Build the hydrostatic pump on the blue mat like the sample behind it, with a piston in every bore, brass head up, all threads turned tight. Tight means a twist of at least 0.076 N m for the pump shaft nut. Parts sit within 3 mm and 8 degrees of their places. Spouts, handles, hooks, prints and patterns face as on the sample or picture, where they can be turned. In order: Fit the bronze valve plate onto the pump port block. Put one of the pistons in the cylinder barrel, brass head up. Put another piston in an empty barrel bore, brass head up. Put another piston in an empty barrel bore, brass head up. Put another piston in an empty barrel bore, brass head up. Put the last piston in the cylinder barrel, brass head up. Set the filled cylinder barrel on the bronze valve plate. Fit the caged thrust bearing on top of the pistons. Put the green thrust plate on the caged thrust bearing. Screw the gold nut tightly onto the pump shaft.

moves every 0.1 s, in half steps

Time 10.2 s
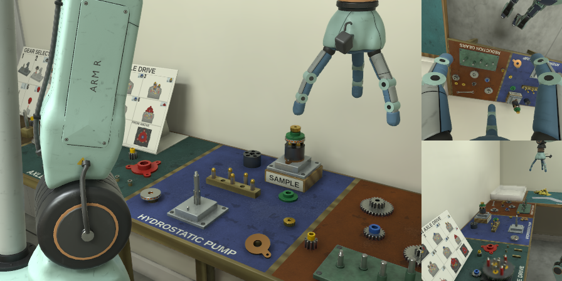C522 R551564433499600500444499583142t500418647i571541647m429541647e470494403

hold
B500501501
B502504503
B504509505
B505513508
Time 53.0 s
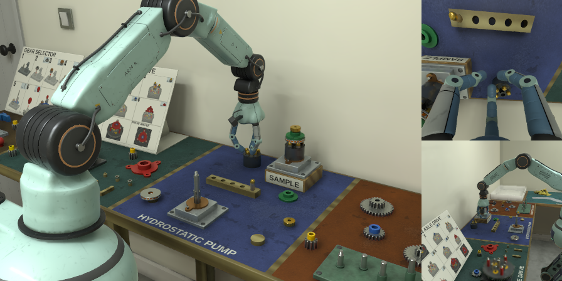C522 R524645577500600501459500591022t500481646i517510646m483510646e476535521

R497500435498536501500
R497502435498536501500
R499506431500538500500
R499510428500536500500
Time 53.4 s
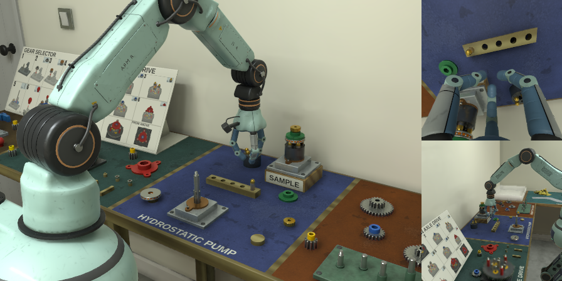C522 R524646562500600500486500599022t500481646i517510646m483510646e476527514

R498512426498534501500
R497516439498528501500
R499522462500518500500
R499518481500510500500
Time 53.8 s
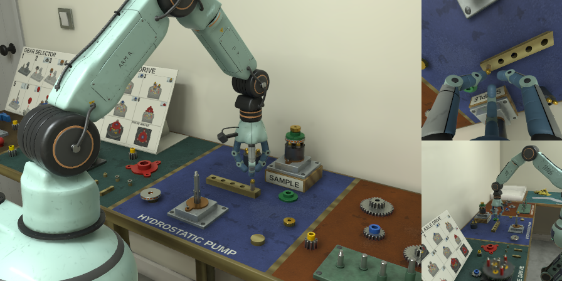C522 R523649549500600500507500600022t500481646i517510646m483510646e477524509

R500508493
hold
hold
hold
hold
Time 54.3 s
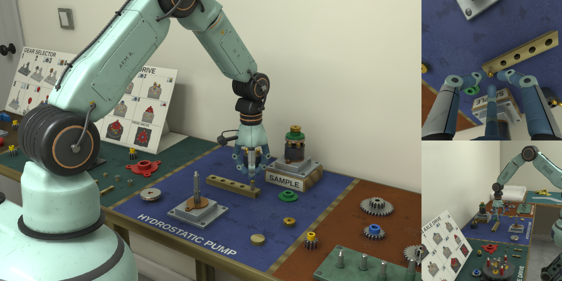C522 R523650548500600500508500600022t500481646i517510646m483510646e477524509

R502514499
R503526498t500505500i497498500m503498500
R503530501
R501528502t500505500i496498500
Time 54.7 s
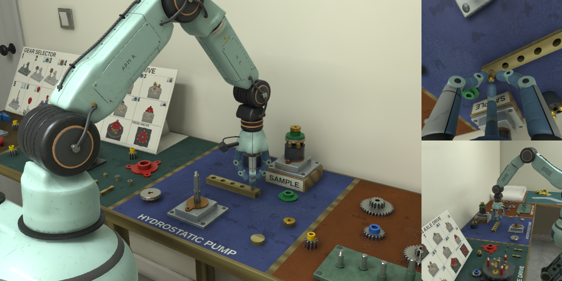C522 R524655548500600500508500600016t500485647i514509646m485509646e479527510

R500516500t500505500i496497500m503498500
Rt500505500m503498500
Rt500505500i496497500m503498500
Rt500499500i496497500m499500500
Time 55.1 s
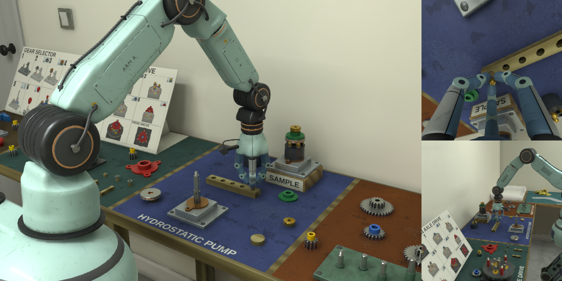C522 R524657548500600500508500600010t500489647i512507647m487508647e480528511

R500498500t500504498i495497498m504497498
R500486500t500508495i491495494m510494494
R499470503
R500460510
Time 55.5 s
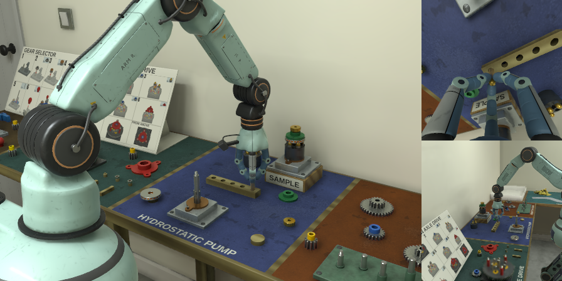C522 R524652548500600500508500600008t500490646i510506646m488507646e478526510

R502458525t500507497
R506462554
R510468583500502500500
R512474599
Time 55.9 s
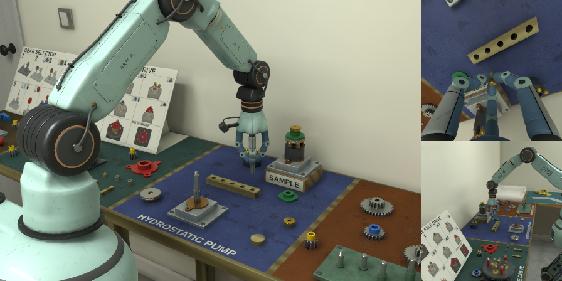C522 R525644562500600500509500600008t500490646i510506646m488507646e476527513

R513476607500504500500t500507496i491496495m510494494
R513482607t500508496i490495495m511493494
R512484606i489495494
R511488609503502501500t500509495m512492493
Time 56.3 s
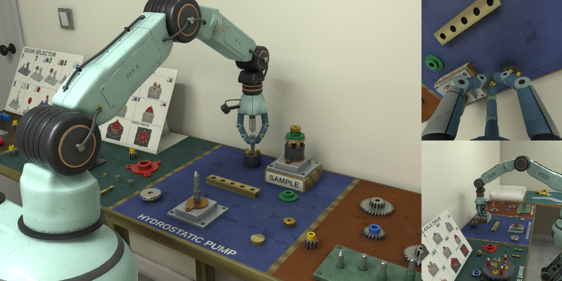C522 R528640586500600499511501599007t500490646i510506646m488507646e477540524

R514494602502504499500i488494493m513492493
R512504589
R509514566
R505522535
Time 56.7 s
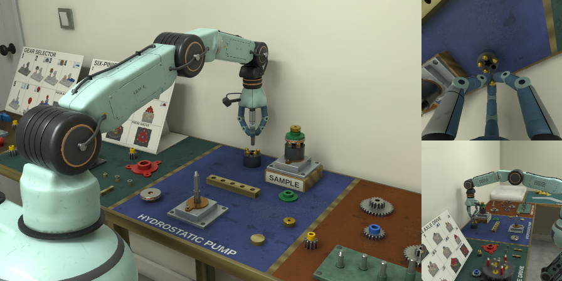C522 R530642603500600499512501599007t500490646i510506646m488507646e479562534

R503526512
R502516503
hold
R500500500
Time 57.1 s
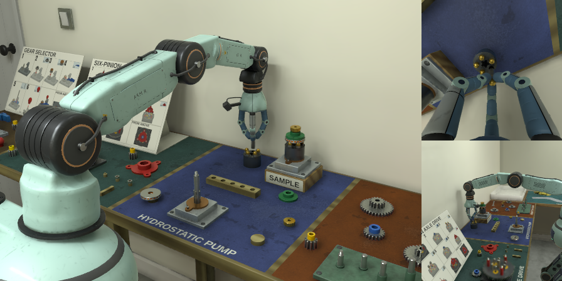C522 R530645604500600500512500599007t500490646i510506646m488507646e479567535

hold
hold
R500500500504500499500
R499504498508500497500
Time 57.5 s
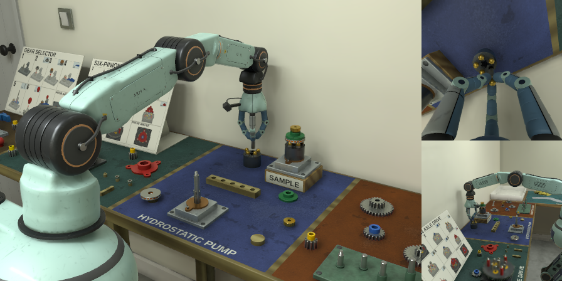C522 R530646604501600502512498599007t500490646i510506646m488507646e479565534

R498504494508500494500
R498504494508500494500
R499508498
R500516500
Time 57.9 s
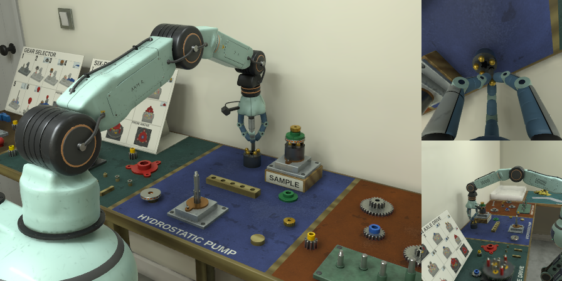C522 R530647603504600506512493599007t500490646i510506646m488507646e478557532

R500524500
R500526500i487495493m513491492
R500526500
R500524500
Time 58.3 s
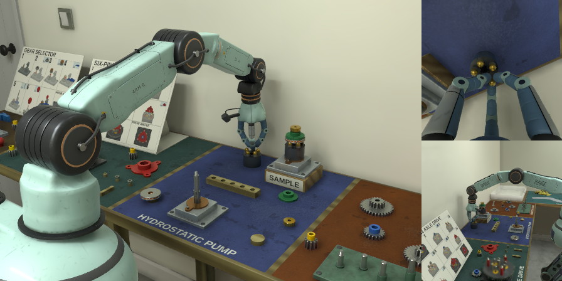C522 R530653603504600506512493599007t500490646i510506646m488507646e479560533

R500514500
hold
hold
R500500500498500501500t500507497i491496495m510494494
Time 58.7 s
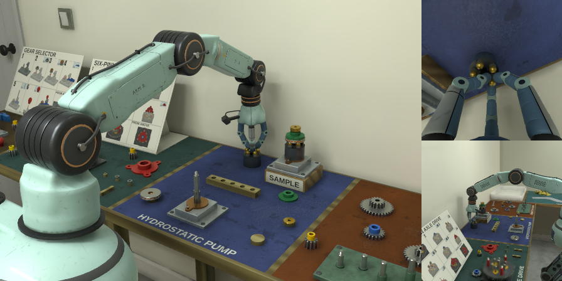C522 R530654603504600506512494599007t500490646i510506646m488507646e479561533

R500498500497500502500t500502499i497499498m504498498
R500488500497500502500t500499500i501501500m499500500
R499476498497500502500
R498470494497500502500t500498500i502501500m498501500
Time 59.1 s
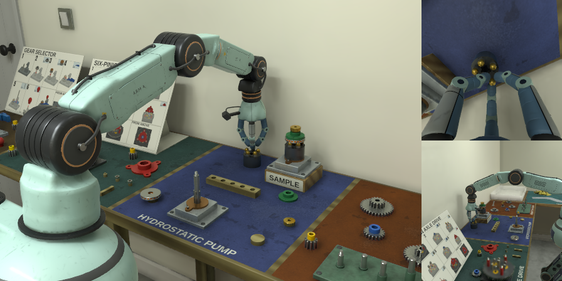C522 R530651602502600504512496599011t500488646i511507646m486508646e479562533

R495476486495500503500t500496500i503502500m497502500
R495490482495500503500t500481500i514508500m485509500
R496504483496500501500t500471500i523513500m477513500
R498506489t500476500m482511500
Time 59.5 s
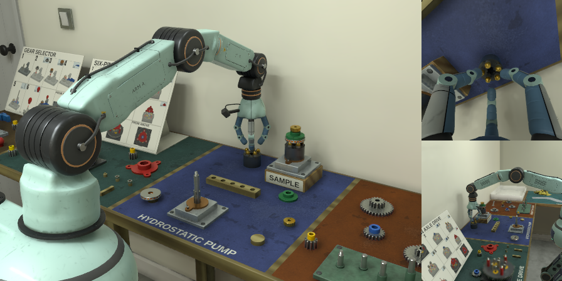C522 R529649599500600500512500599049t500466647i527516646m470517647e479559532

R498502497498500501500
R500500500i506503500
hold
hold
hold
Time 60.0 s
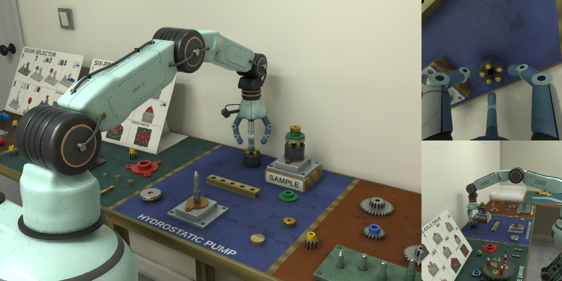C522 R528649599500600500512500599066t500459646i536520646m464521646e479559533

R500514500
R501528502
R503536501
R502538499t500505500i496498500m504497500
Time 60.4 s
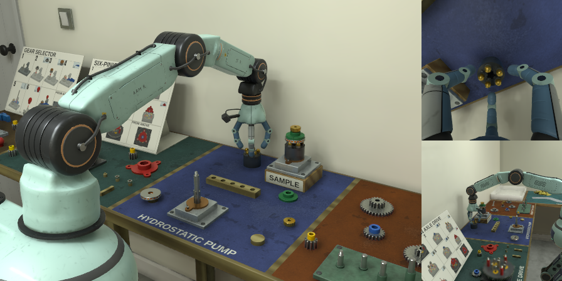C522 R529654599500600500512500599066t500459646i536520646m464521646e480562533

R500534500
R500528500t500505500m504497500
R500516500t500505500i496498500m504498500
Rt500505500i496498500m504498500
